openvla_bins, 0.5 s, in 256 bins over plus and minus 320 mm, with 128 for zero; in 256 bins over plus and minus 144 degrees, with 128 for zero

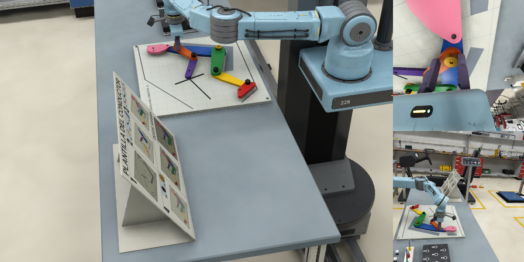R -75 -342 2015, 5 77 64, -13 -63 77, 36. Base. Camera 1061, -5 -77 -64

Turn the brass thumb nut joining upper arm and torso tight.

130 112 114 128 128 128 255 128 128 128
